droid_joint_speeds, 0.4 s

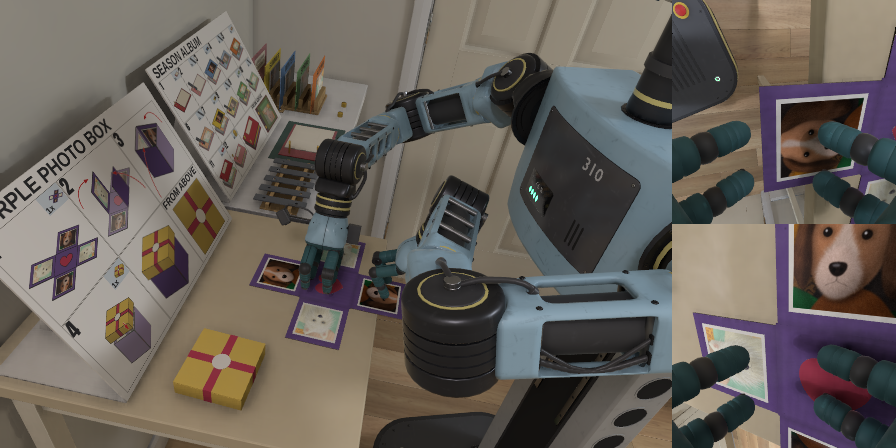R joints 32 52 -49 123 -116 74 -15, 410 -112 16, 15 41 -90, -31 -85 -44, 39, tips 19 -28 112, 19 27 112, -19 27 112, -19 -27 112. L joints 80 -2 -105 115 -119 83 101, 271 -93 8, 23 -8 -97, 91 -33 24, 38, tips 19 27 112, 19 -27 112, -19 -27 112, -19 27 112. Torso joints 694. Base. Camera 526 477 623, -17 -77 -61, -98 14 10

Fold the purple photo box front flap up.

[-0.01, -0.01, -0.02, -0.03, -0.01, -0.03, -0.02, 0.65, 0.000, 0.000, 0.000, 0.000, 0.000, 0.000, 0.000, 0.000, 0.000, 0.000, 0.000, 0.000, -0.01, 0.00, 0.00, -0.11, 0.01, -0.05, -0.10, 0.66, 0.000, 0.000, 0.000, 0.000, 0.000, 0.000, 0.000, 0.000, 0.000, 0.000, 0.000, 0.000, 0.000, 0.000, 0.000, 0.000]
